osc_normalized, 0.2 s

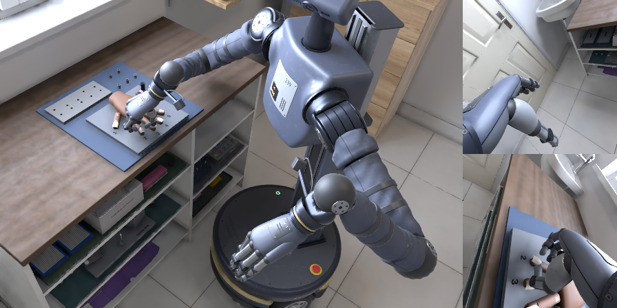R 497 -171 37, 4 -11 -99, 98 18 2, 12, tips 18 27 106, 18 64 108, 6 44 72, -10 40 63, -22 39 56. L 350 458 232, 0 0 -100, -100 0 0, 96, tips 15 12 123, 21 -106 124, 4 -106 125, -13 -107 122, -28 -104 102. Base. Camera 622 865 1032, -27 -63 -73, -95 31 8

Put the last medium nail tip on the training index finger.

[0.001, 0.000, 0.045, 0.000, 0.000, 0.000, 0.73, 0.001, 0.009, 0.000, 0.000, 0.000, 0.000, 0.000, 0.001, 0.006, 0.001, -0.001, 0.008, 0.000, -0.001, 0.007, 0.000, 0.000, 0.000, 0.000, 0.000, 0.000, -1.00, 0.000, 0.000, 0.000, 0.000, 0.000, 0.000, 0.000, 0.000, 0.000, 0.000, 0.000, 0.000, 0.000, 0.000, 0.000, 0.000, 0.000, 0.000]
